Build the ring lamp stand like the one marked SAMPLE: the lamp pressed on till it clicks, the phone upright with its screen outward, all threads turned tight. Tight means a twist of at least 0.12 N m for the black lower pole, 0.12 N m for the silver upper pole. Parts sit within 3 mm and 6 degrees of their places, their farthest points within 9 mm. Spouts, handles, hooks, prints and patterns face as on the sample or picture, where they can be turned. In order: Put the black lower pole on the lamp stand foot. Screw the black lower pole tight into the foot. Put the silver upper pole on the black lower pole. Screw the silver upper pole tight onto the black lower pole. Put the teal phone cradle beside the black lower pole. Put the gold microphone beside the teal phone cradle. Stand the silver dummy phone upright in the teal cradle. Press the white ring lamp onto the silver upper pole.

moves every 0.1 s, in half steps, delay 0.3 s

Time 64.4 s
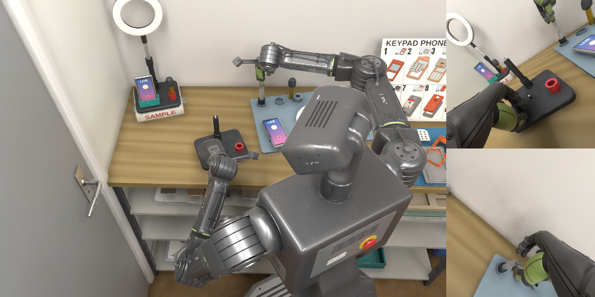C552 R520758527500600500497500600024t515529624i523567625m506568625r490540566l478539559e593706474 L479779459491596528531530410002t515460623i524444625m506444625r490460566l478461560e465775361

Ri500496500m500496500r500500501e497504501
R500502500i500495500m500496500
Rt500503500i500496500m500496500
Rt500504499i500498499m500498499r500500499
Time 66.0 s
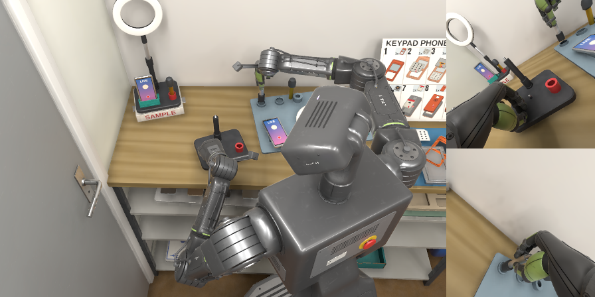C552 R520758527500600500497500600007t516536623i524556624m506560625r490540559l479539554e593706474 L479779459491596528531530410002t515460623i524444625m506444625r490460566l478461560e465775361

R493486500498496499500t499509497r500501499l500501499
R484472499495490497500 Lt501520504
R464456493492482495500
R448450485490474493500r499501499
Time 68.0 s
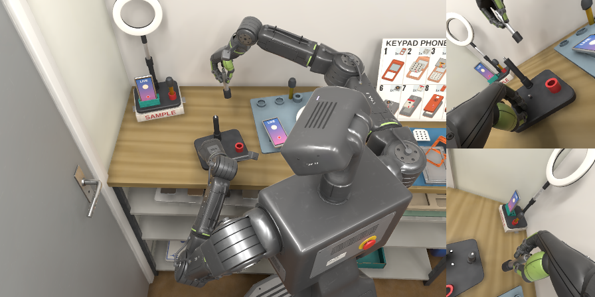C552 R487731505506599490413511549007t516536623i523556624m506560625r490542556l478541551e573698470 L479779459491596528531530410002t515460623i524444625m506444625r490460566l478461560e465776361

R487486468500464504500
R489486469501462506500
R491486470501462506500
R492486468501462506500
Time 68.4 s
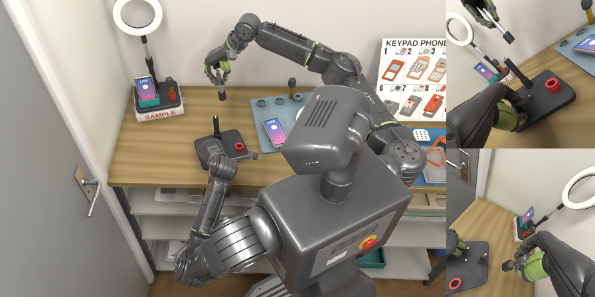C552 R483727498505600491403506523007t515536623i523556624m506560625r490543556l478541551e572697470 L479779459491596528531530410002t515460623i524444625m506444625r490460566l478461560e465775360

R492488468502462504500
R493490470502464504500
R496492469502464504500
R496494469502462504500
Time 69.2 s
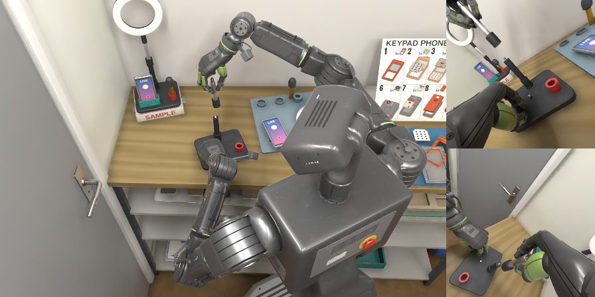C552 R481723484500600497405500467007t515536623i523556624m506560625r490543556l478541551e566699468 L479779459491596528531530410002t515460623i524444625m506444625r490460566l478461560e465775360

R500516500502492501500
R502518501
R502512501
R502506501
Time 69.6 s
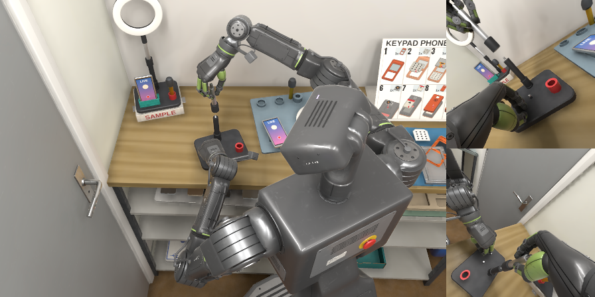C552 R480725482499600499412499453007t515536623i523556624m506560625r490543556l478541551e565701468 L479779459491596528531530410002t515460623i524444625m506444625r490460566l478461560e465775361

hold
hold
hold
Lt500520504
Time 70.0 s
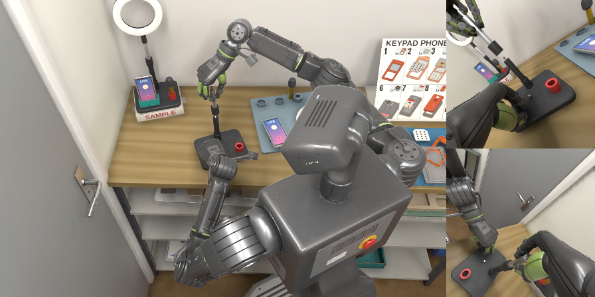C552 R480728482499600499412499452007t515536623i523556624m506560625r490543556l478541551e565702468 L479779459491596528531530410002t515460623i524444625m506444625r490460566l478461560e465775360

hold
R501498503t498508498i500498500
hold
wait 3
R502504501501500503500
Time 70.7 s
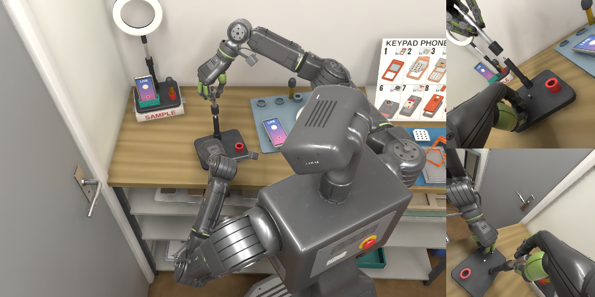C552 R480728482499600499412499452007t515535624i523555624m506560625r490543556l478541551e565702468 L479779459491596528531530410002t515460623i524444625m506444625r490460566l478461560e465775360

R504510500498500506500t499508498i500499500
R504512500498500506500t499507498m500493497
R503512499500500504500e513508506
R502512501501500503500t499506498i500500499m500494498e511502505
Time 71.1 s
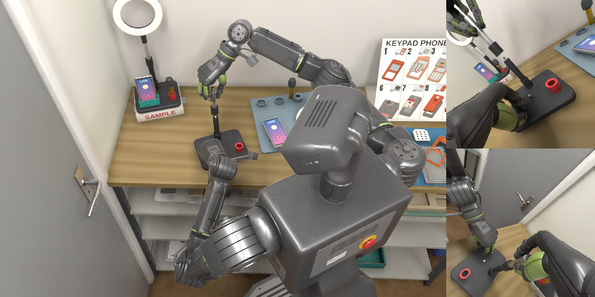C552 R481729482497600499412497452007t515535624i523555624m506560625r490543556l478541551e567704469 L479779459491596528531530410002t515460623i524444625m506444625r490460566l478461560e465775360

R502512501m500495498
R500510500t500505498i500501500
R499510502t500507498m500493497
Rt500510497i500498500m500492497
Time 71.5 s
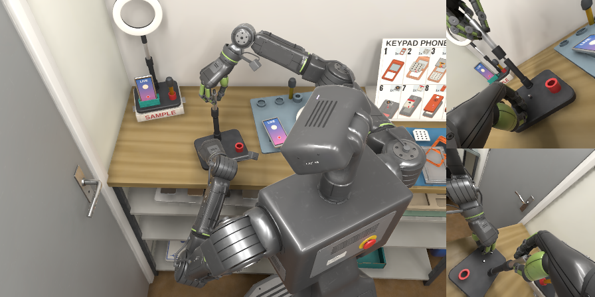C552 R481731482494600499412495452008t514535624i523555624m506560625r490543556l478541551e569705469 L479779459491596528531530410002t515460623i524444625m506444625r490460566l478461560e465775361

Rt500511497i499496499m500490496
Rt500512497m499490496
hold
R500500500500502500500t500507498i500499500m499493497
R499500502500514496500t500505498i501500500m500494498
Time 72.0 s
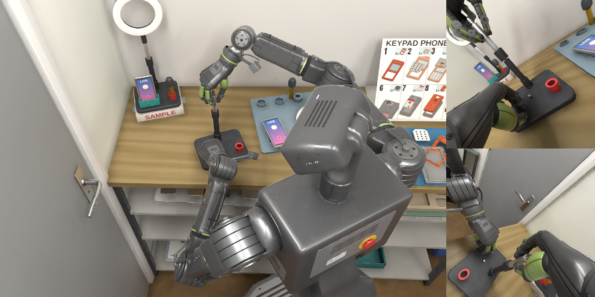C552 R481732482494600499412495452007t515536624i523555624m506561625r490543556l478541551e569706469 L479779459491596528531530410002t515460623i524444625m506444625r490460566l478461560e465775360

R498498503499528490500t500503499i500501500m500495498
R498496503498538492500t500503499r500500501l501500501
R501496503498548499500t500503499r500499502l501499502
R502496504500566500500t500504499m500494498
R503496502500582500500t500507498i500498500m500492497
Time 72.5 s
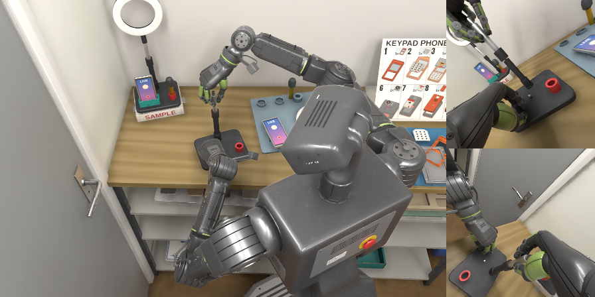C552 R481732482499600499406499465008t515535624i524556624m506561626r490543556l478541551e571705470 L479779459491596528531530410001t515460623i524444625m506444625r490460566l478461560e465775360

R503496502500592500500t500509497i499496499m500491496r500501499l500501499e527470506
R504498500501594503500t500507498
R504498500502594501500t500505499m500492497r500501498
R504496500500596500500t500504499i500497499l500500499e464466489
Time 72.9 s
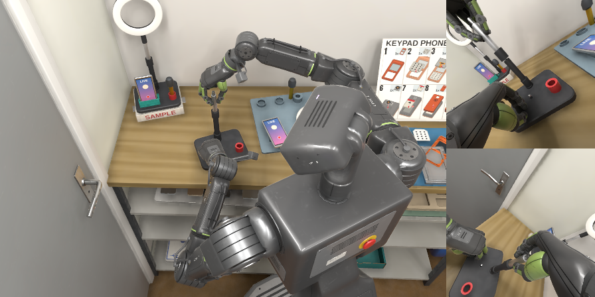C552 R481732482500600499401500516008t515536624i524557625m506561626r490542558l479541553e578702472 L479779459491596528531530410002t515460623i524444625m506444625r490460566l478461560e465775361

R504496500498598499500t500503499m499492497 Lt499521504
R504496500500598500500t499502499i500498499m499493497e433472475
R506496499501598498500t499501499i499498499r500500501l501500501
R506496499499598497500m500494497r500499502l501499502
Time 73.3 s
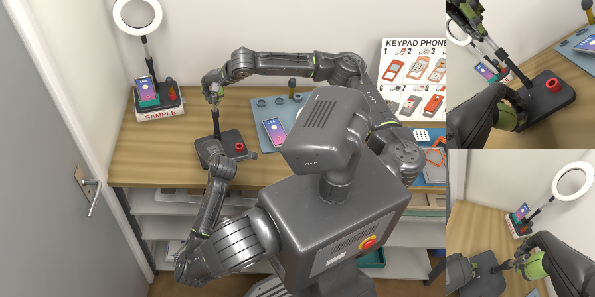C552 R480732482499600499435500576008t516537624i524558625m507562626r490543556l478542551e572695470 L479779459491596528531530410002t516460623i524444625m506444625r490460566l478461560e465775361

R506496499499584497500i498496499m500493497r500499503e428486461
R504496498501562498500t500506498i498492497m500492496r500500501
R507496497501536498500t500511497i498489496m499490496r500501499l500501499e466486478
Ri498488496
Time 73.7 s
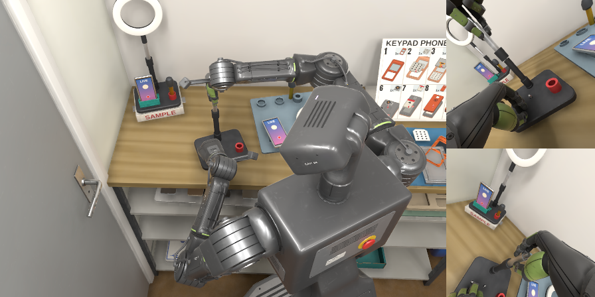C552 R480732482498600499499501600009t516536624i524560626m506561626r490542558l479541553e556692463 L479779459491596528531530410002t516460623i524444625m506444625r490460566l478461560e465775361

Rt500512496r500501498
R504498498498500499500t500510497i497491497m500494497l500500499
Rt499507498i497492497m500496498 Lt498520504
Rt499505499i498494498m500497499l500500499
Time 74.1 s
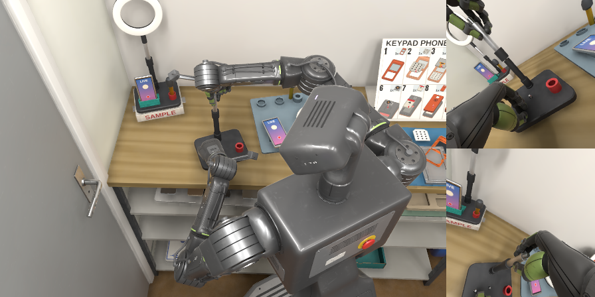C552 R480732482499600500522500598007t516537624i525559626m506558625r490543557l478541552e553691460 L479779459491596528531530409002t516460623i524444625m506444625r490460566l478461560e465775361

R504498498498482499500t500502499i500497499m500498499
R503498499499458497500t500499500i501500500m500501500l500500501
R502500501499428497500t500497500i500502500m500502500 Lt499521504
R501500503498402499500t499496500i500504500m500505500e581506540
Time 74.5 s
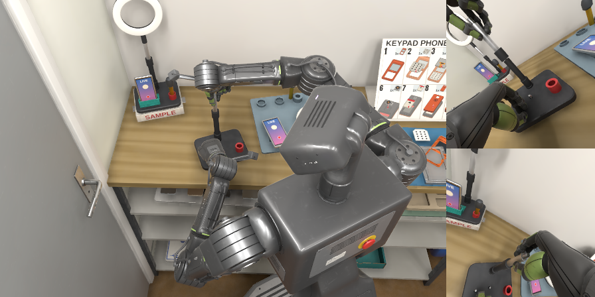C552 R480732482499600500520500598008t516537624i525560626m506558625r490543556l478541551e553691461 L479779459491596528531530409002t515460623i524444625m506444625r490460566l478461560e465775361

R501500503499390502500t499494500i499505499m500507500r500498503l501499502
R501500503500388500500t499495500i499504499m501507500r500499503l500499503 Lt499522504
R501500503500394500500i499502499m501503500r500498506l501498505
R501500503500400500500t499498500i499500500r500499505e548520514
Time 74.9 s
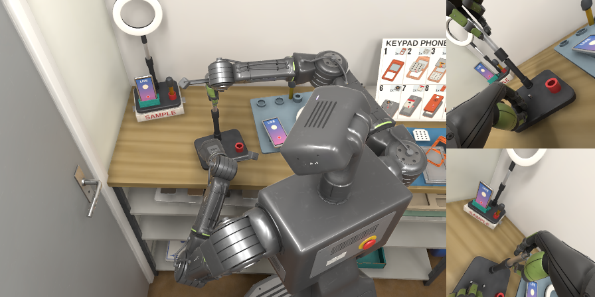C552 R480732482499600500463500593014t516533624i525563626m506561625r490543557l478541552e569692468 L479779459491595528531530410001t515460623i524444625m506444625r490460566l478461560e465775361

R501500503500404500500r500500504l500500503 Lt499523504
R502500504500406500500r500500502l500500502
R501502503498406499500t500504500i500496500m500496500r500499503l500500502
R500502504500404500500i500496500 Lt499523504
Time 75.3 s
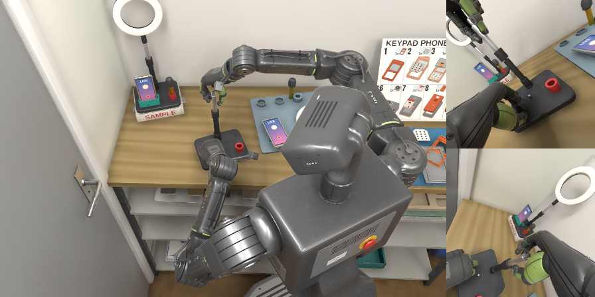C552 R481732482500600500409500541022t515529624i524566625m507566625r490541563l479539557e579698472 L480779459491595528531530410001t515460623i524444625m506444625r490460566l478461560e465775361

R498502503500404500500i500495500m500496500 Lt500524504
R499502502500416500500t500503500i500495500m500501500
R500500500500434500500t500503500i499500500
R502500501500478500500t500501500i500499500m500499500
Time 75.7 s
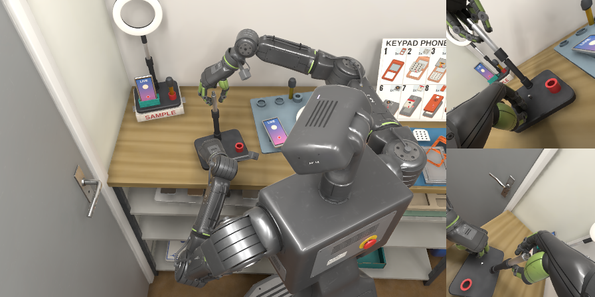C552 R481732483499600499404499472016t515532624i524563625m507563625r490540566l478539559e570703470 L480779459491595528531530410002t515460624i524444625m506444625r490460566l478461560e465775361

R500500500502526501500t500507498i499496499m499494499r500501498l501500499e531500515 Lt499524503
R502500501503564499500t501514495i499492497m499491497r500500497l501500497e568494527
R502498501500584500500t502516494i499492497m499491497 Lt498525503
R502498501499590502500t502516494i499492497m500491496r500500497 Lt499525504
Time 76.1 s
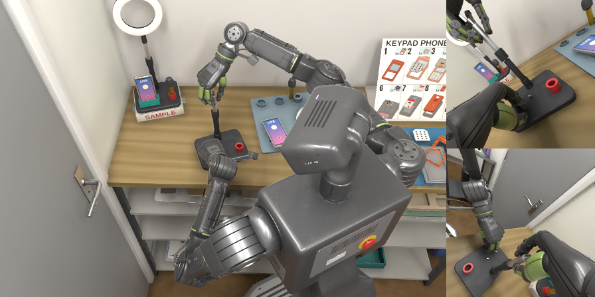C552 R480732482499600498417498444013t515534624i523561625m507563625r490540566l478539559e565702468 L479779459491595528531530410002t516460624i524444625m506444625r490460566l478461560e465775361

R500498500499590502500t502514495r500500497l501500498e548464510 Lt499524505
R498496499501590503500l501501498
R498496499500590500500r500500497l500501498e499470497 Lt499523504
R498496499500592500500l500500498e475494494 Lt500522504
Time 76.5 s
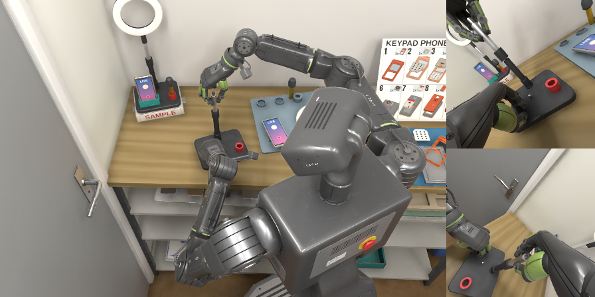C552 R481732482500600499400500500007t515537623i524558625m506561625r490540562l479539556e578698472 L479779459491596528531530410002t515461623i524444625m506444625r490460566l478461560e465775361

R497496501500598500500r499500497l500500498
R497496501499606502500
R497496501500612500500e421470468
R498496503500612500500r500501498l500501499e408468458
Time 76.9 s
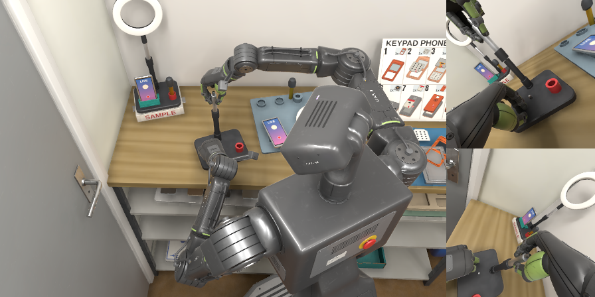C552 R480733482500600499422500563007t515537623i524558625m506561625r491540559l479540554e575694470 L479779459491595528531530410002t515460623i524444625m506444625r490460566l478461560e465775361

R499496502502600501500
R501496503502578501500
Rt501507498i499497499m500496499r500501500 Lt499524503
R503496502498488499500t500501500i500501500m500499500r500499501l500499501
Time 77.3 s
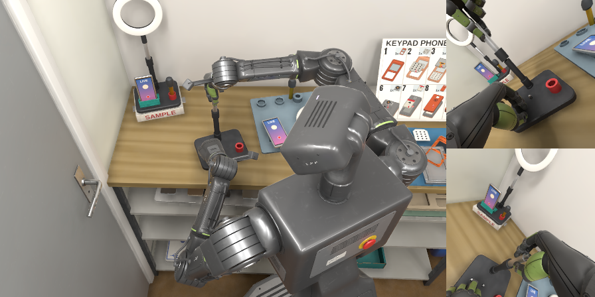C552 R480733482499600499491501600007t516537623i524558625m506560625r490540557l479541552e557689463 L479779459491595528531530410002t515460624i524444625m506444625r490460566l478461560e465775361

R504496500498442499500t500498500i500502500m500502500e549492527 Lt498524503
R504498500500410500500t500496500i500504500m500504500
R504498500500394500500
R504502500500386500500m500502500
